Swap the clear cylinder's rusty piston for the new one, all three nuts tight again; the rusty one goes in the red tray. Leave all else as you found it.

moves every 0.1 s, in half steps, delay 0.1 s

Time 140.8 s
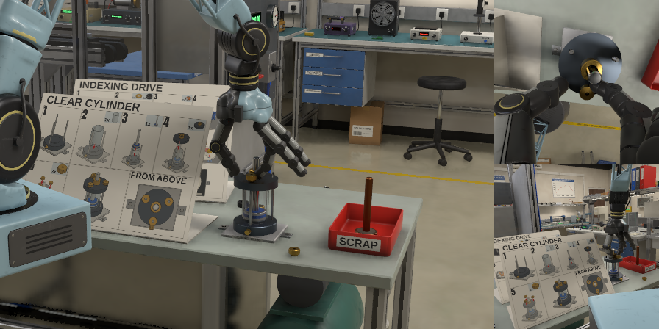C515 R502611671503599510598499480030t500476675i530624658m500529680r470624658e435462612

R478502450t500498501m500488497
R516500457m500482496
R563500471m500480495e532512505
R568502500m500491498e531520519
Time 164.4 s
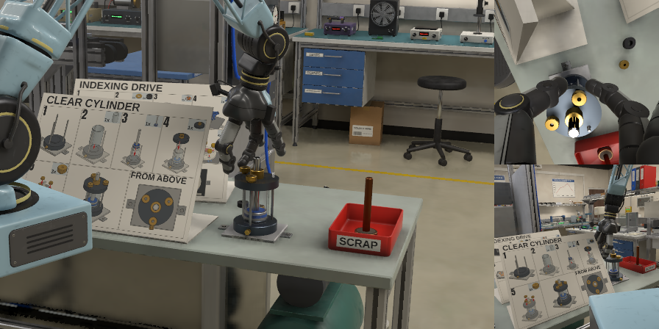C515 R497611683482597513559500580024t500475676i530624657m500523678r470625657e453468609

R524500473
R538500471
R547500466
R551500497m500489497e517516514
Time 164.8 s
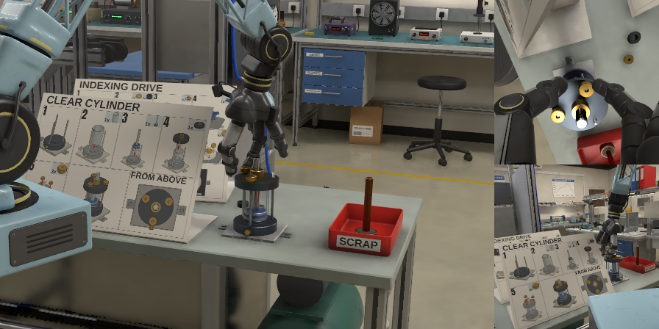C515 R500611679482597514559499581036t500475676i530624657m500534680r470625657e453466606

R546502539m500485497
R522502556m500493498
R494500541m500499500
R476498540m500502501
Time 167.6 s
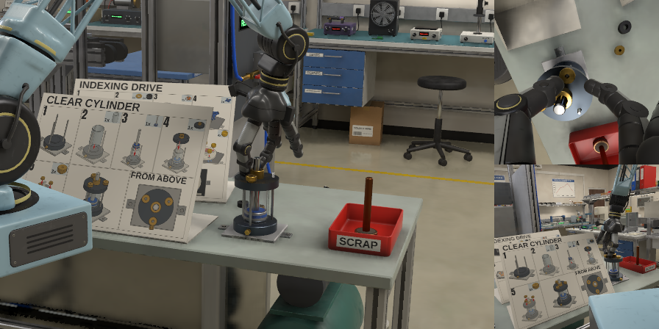C515 R507611683481597513559501580029t500468677i530624657m500521677r470625657e458471610

R466502544t500509498
R450504509t500514497
R445506460t500516496
R472500438t500509498
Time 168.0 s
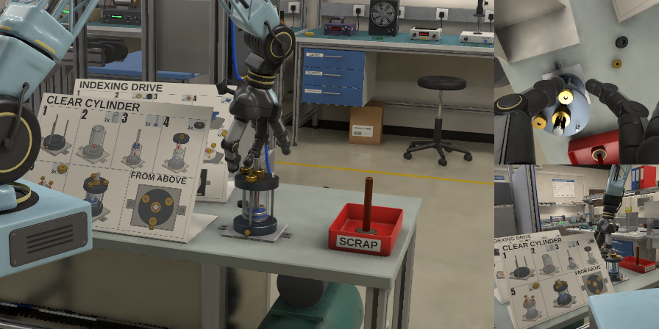C515 R499611687482597513559501581026t500474676i530624657m500523678r470625657e455470612

R513496454t500501500
R537502468t500497501
R546502467
R552502495m500489498
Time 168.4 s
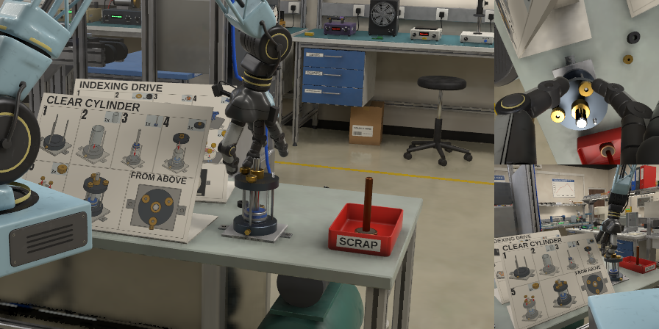C515 R500611679482597514559499581034t500477675i530624657m500534681r470625657e453466606

R549502538m500485496
R522502556m500493498
R492500542m500499500e492512529
R476498540t500506499m500502501
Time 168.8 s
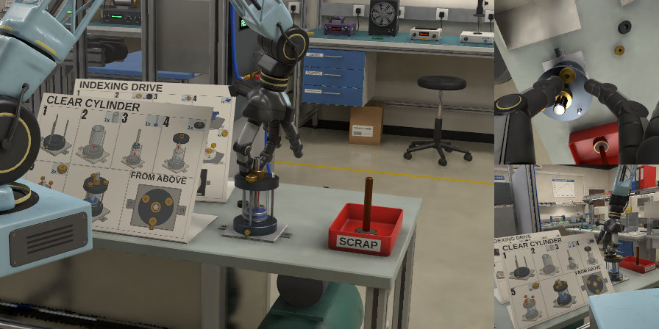C515 R507611683481597513559501580029t500468677i530624657m500521677r470625657e458471610

R464502543t500509498
R450504509t500513497
R446506458t500515497
R473500441t500508498
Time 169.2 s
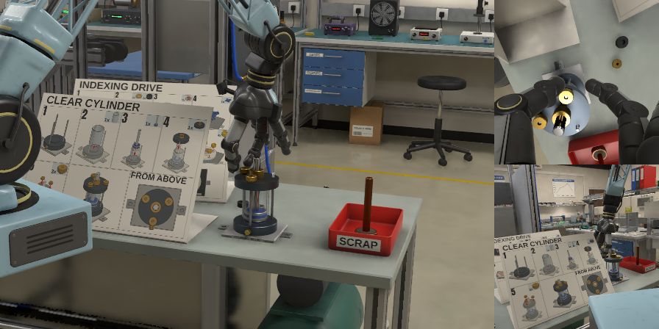C515 R501611688481597513559501581028t500471676i530624657m500523678r470625657e454470612

R512498456t500501500
R537502468t500498501
R547502466t500497501m500497499
R552500495m500490497
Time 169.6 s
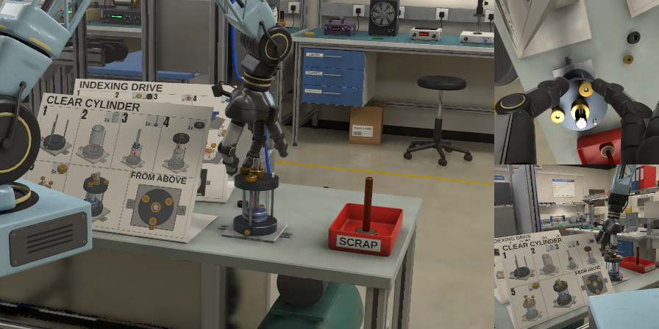C515 R500611679482597514559499581034t500477675i530624657m500534681r470625657e452466607

R549500538m500485496
R521502557m500493498
R492502542m500499500
R476498540m500502501
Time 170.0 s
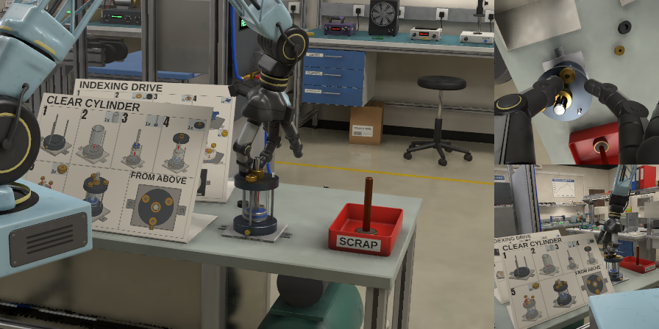C515 R507611683481597513559501580030t500468677i530624657m500521677r470625657e457471610

R466502544t500509498
R450506509t500513497
R444508459t500515497
R472500438t500508498
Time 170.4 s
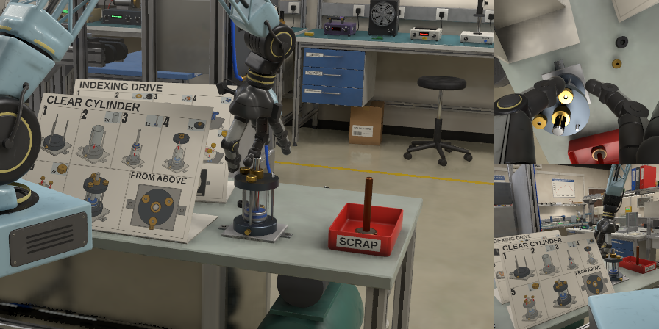C515 R499611687482597513559501581026t500474676i530624657m500523678r470625657e454470612

R512496456t500501500
R536502470t500497501
R544504466
R549506477m500497500
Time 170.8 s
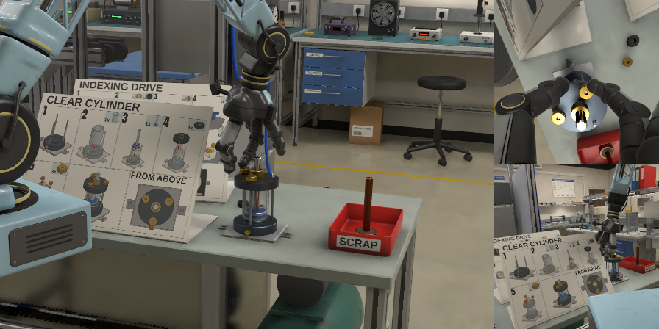C515 R499609680482597514558499581027t500477675i530624657m500527678r470625657e452466607

R535514510m500493499
R516508525m500494499
R503500515m500499500
hold
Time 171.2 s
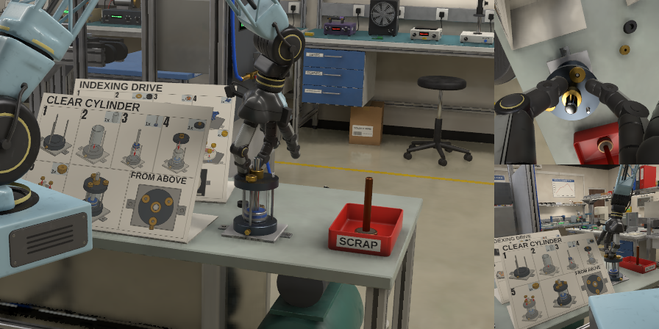C515 R506611680482597514559500580023t500475676i530624657m500522678r470625657e456469608

R499500502
hold
hold
hold
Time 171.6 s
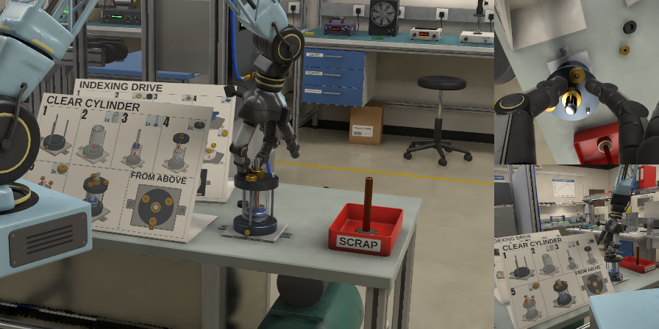C515 R505611680482597513560500580024t500475676i530624657m500522678r470625657e456469608

R502500501
R513500513
R520500523
R508500529
R489500530
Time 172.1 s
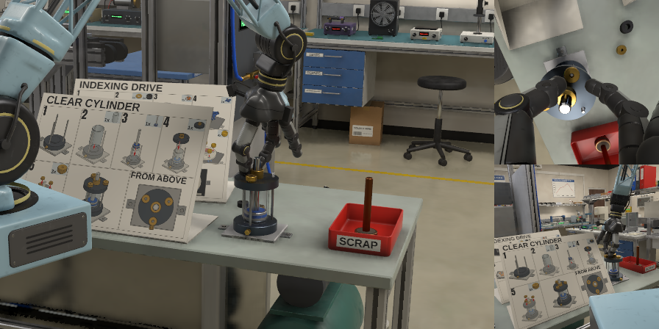C515 R507611682482597513559500580027t500472677i530624657m500522678r470625657e457470609

R475500539t500507498
R466502544t500510498
R450506509t500513497
R445508460t500515497
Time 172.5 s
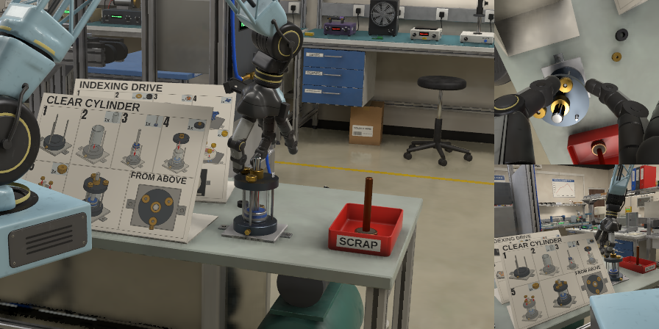C515 R503610687481597513559501581033t500466677i530624657m500522678r470625657e456471612

R472500438t500507498
R510496455t500500501
R535502469t500497501
R546504467
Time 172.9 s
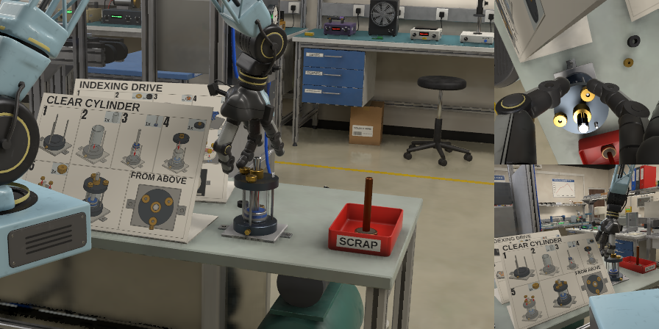C515 R497610681482597514559499581023t500478675i530624657m500525679r470625657e452466607

R561506490m500496499
R555514533m500493499
R524508554t500499500m500496499
R493498545m500499500
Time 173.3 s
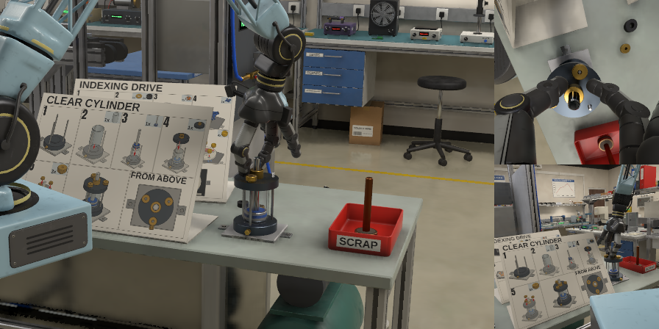C515 R507611680481597514559500580027t500473676i530624657m500523678r470625657e457469608

R478498538t500506498m500501500
R467500545t500509498e479502524
R458504525t500513497e474492510
R460508489t500515497
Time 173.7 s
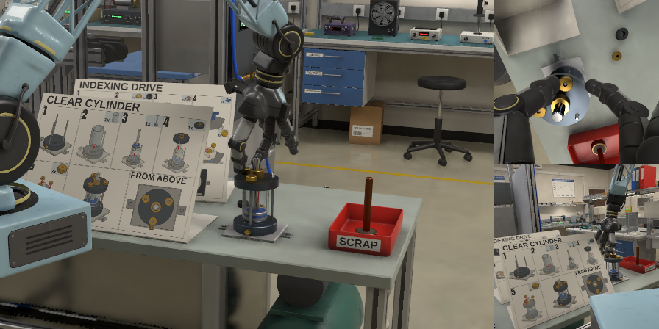C515 R504610687481597513559501581034t500465677i530624657m500523678r470625657e456471612

R474502472
R490496484t500501500
Rt500497501
hold
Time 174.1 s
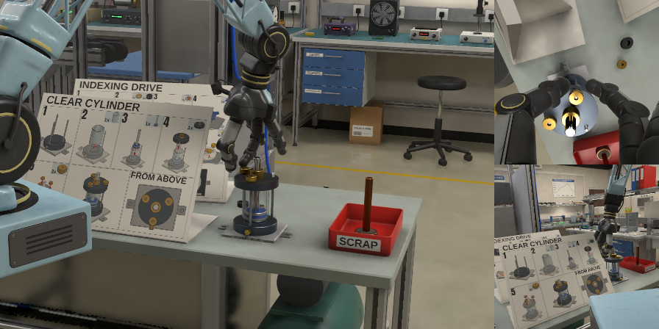C515 R498610685482597514559500580021t500479675i530624657m500523678r470625657e452468611

R500498497
hold
R500498500t500497500m500502500
R500484500t500496500m500503500
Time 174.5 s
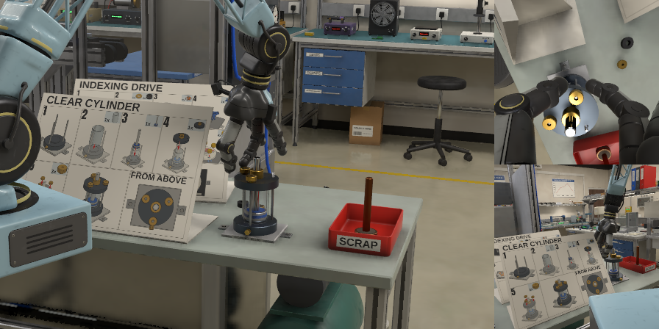C515 R498611685482597513559500580024t500476676i530624657m500523678r470625657e452468610

R502468504498502499500
R507460521
R514468541497502495500
R527492567493502492500
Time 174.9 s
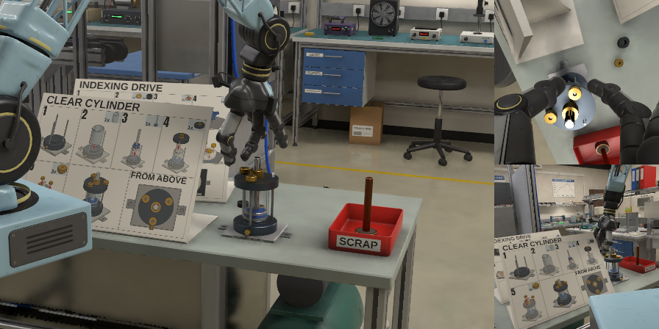C515 R499605686483598513560500580030t500472676i530624657m500526678r470625657e450467610

R537516582492504491500
R542544586491506488500
R539568576491508488500
R529586561490506487500
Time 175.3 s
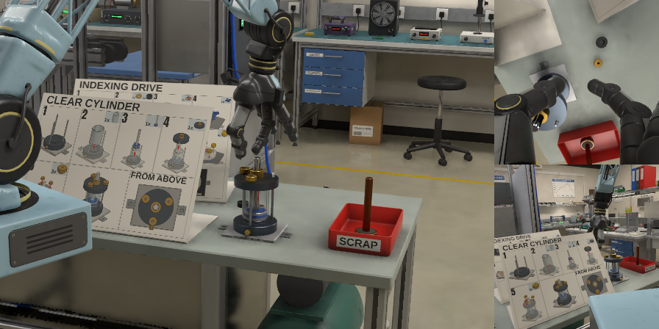C515 R506608701488599508562501578031t500472676i530624657m500526678r470625657e452475622

R524598544491506485500
R515600530493506487500
R509594517496506489500
R504574508496504492500
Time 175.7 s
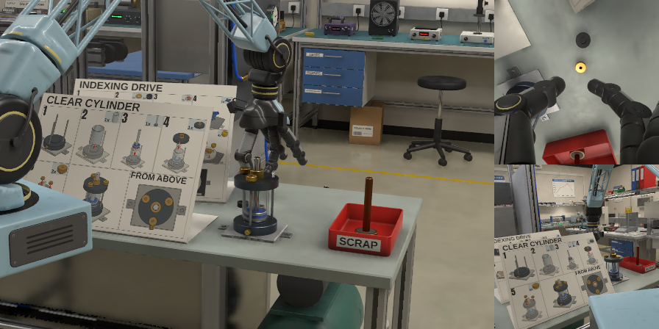C515 R511626711497600502566501575031t500472676i530624657m500526678r470625657e454489637

R502550501
R501522498
hold
hold
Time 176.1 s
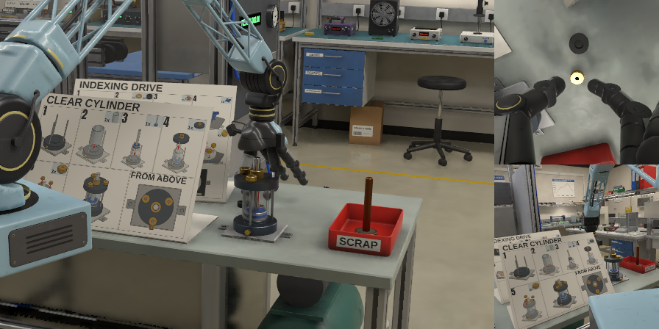C515 R511637712500600500567500574031t500472676i530624657m500526678r470625657e455495643

hold
R499510502
R499522502
R499528502
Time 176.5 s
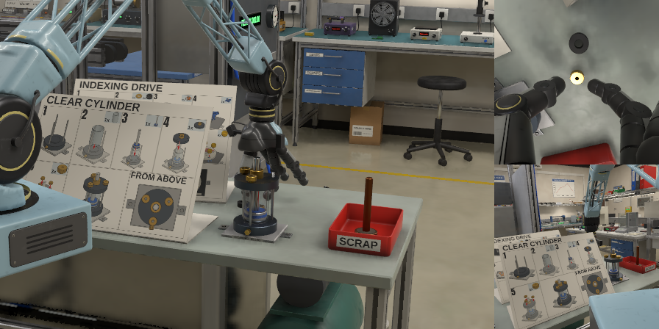C515 R511637712500600500567500574031t500472676i530624657m500526678r470625657e455495643

R500526500
hold
R500506500
hold
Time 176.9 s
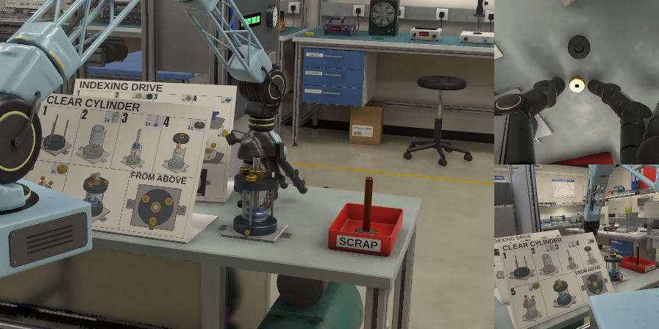C515 R511642712500600500567500574031t500472676i530624657m500526678r470625657e456498644

hold
Rt500503500m500497500
Rt500506500m500495500
Rt500509500
Rt500504500m500495500
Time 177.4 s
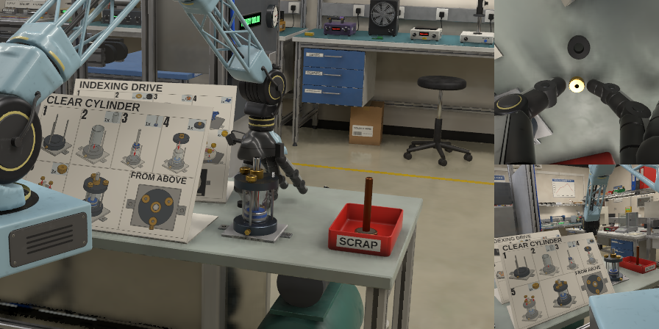C515 R511642712500600500567500574027t500473676i530624657m500524678r470625657e456498644

Rt500504500m500495500
Rt500501500m500499500
Rt500505498i500499501m500492497r500497503
Rt500510496i500495504m500485494r500493506
Rt500513495i500491508m500480492
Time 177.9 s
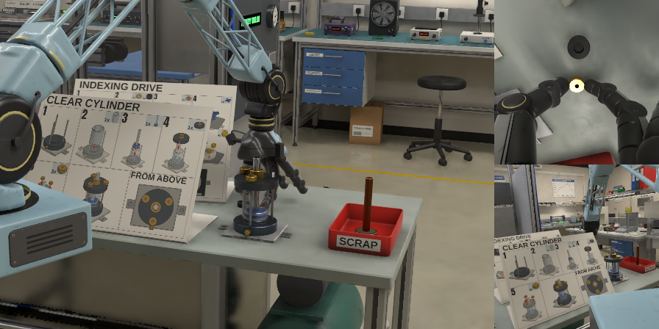C515 R511642712500600500567500574019t500478676i530624657m500521678r470624657e456498644

Rm500482492r500492506
R500488500500496500500t500513496i500492506m500481493r500492506
R500470500500492500500i500492506r500492506
R502448497500484500500i500492506r500492505
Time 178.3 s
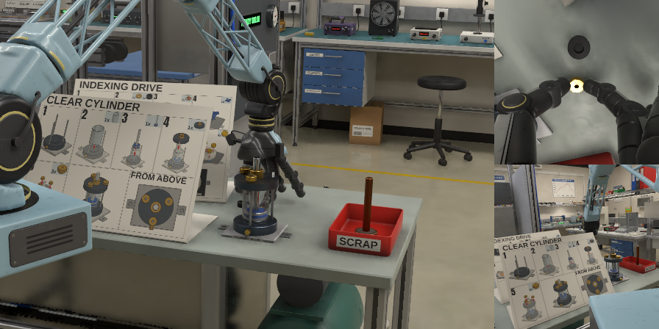C515 R511642712500600500567500575017t500479675i530615665m500519677r470615665e456498644

R502432491500474500500i500492505m500481492r500492505
R503426490500466500500i500496502r500492505
R504426485500462500500r500492505
R506432482499460502500i500497502r500493504
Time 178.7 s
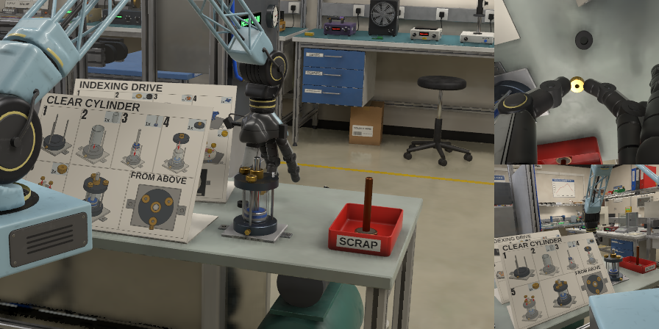C515 R512630711500600500553499585016t500480675i530606671m500520678r470606671e455491638

R508438476499460502500i500494503
R509444472499460502500
R509448466500460500500i500497501r500498501
R510452462500460500500i500496502r500498501
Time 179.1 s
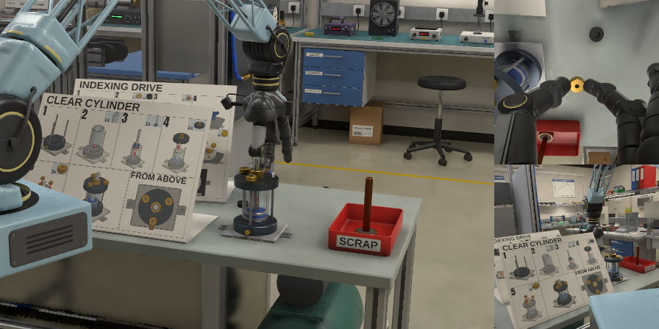C515 R513617707500600500528500596016t500480675i530601674m500519678r470599675e456483630

R510456457498460499500
R513462454497460500500i500495502
R512468449499460502500
R511472440499460502500
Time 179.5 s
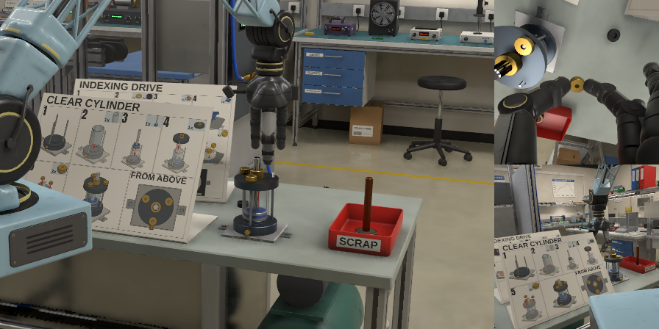C515 R515608699501600500499500600016t500480675i530597676m500519678r470598675e457477621

R509478433500460500500
R506488431500462500500
R505500428499466502500
R503514441499472502500
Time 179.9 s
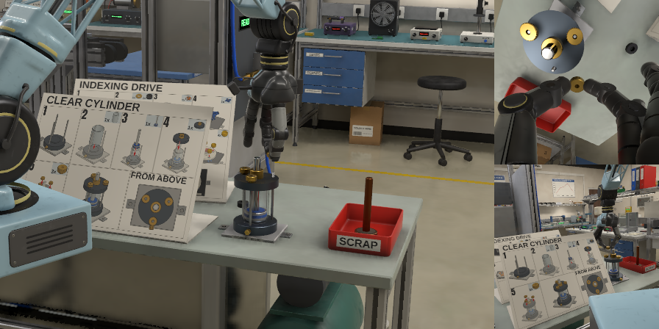C515 R517604686501600501471500596016t500480675i530595676m500519678r470598675e457470610

R500524464500482500500
R498524486500492500500
hold
hold
